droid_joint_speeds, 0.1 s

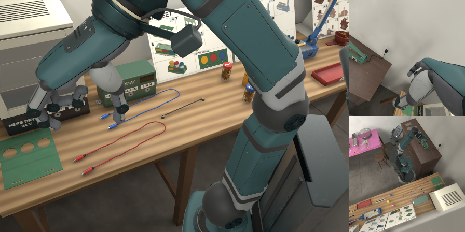R joints -22 -14 59 98 0, 325 126 569, 0 0 -100, 93 38 0, 46, tips 15 2 124, 15 83 117, 6 43 75. Torso joints 460. Base. Camera 208 396 858, 0 -71 -70, -100 -6 6

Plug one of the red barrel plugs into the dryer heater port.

[0.70, 0.25, -0.12, -0.10, -0.07, 0.68, 0.000, 0.037, -0.057, 0.002, -0.032, 0.000, 0.000, 0.000, 0.000, 0.000, 0.000, 0.000, 0.00]
